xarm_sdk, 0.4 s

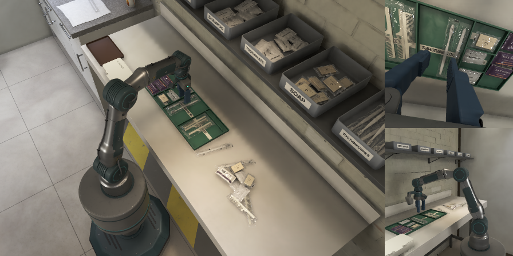R 531 157 97, 1 1 -100, 3 100 1, 40. Base. Camera -61 -843 1422, 32 49 -81, 84 -55 0
arm.set_servo_cartesian([530.7, 156.9, 96.7, 179.7, 0.4, 178.0])
arm.set_gripper_position(382)
base.move(0.0, 0.0, 0.0)

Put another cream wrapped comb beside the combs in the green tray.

arm.set_servo_cartesian([511.4, 51.5, 100.2, 179.5, 0.3, 165.2])
arm.set_gripper_position(425)
